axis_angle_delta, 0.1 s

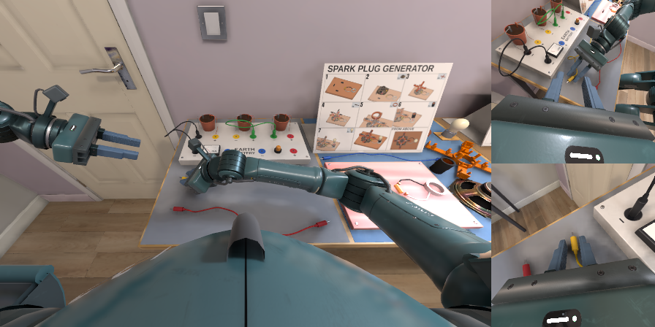R 417 186 19, 27 74 -61, 94 -34 1, 24. L 404 279 160, 25 -80 -55, -96 -29 -1, 36. Base. Head 0 49. Camera 108 0 442, 66 0 -75, 0 -100 0

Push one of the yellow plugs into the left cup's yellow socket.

right position: 0.0 0.0 -0.5
